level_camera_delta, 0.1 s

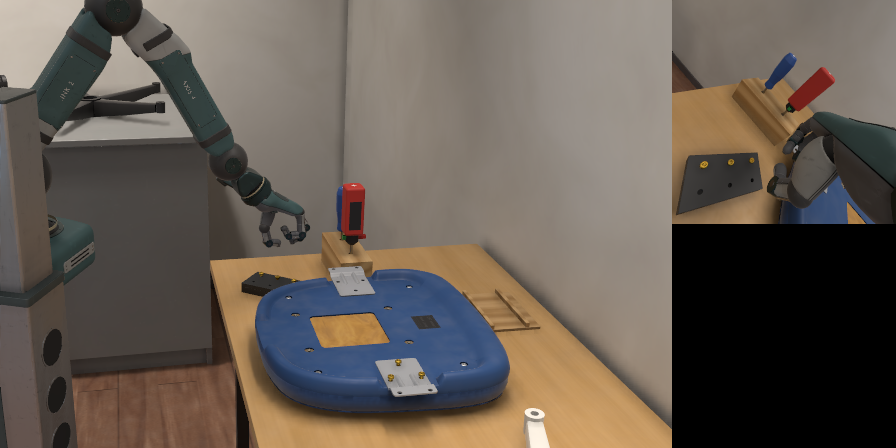R -88 672 1705, 5 100 2, 92 -5 38, 8, tips 17 30 107, 18 64 108, 6 44 74. Base. Camera 787, 1 34 94, 100 -3 0

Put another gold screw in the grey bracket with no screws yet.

R465514535501490500499t500500500i499500500m500500500 B500500500
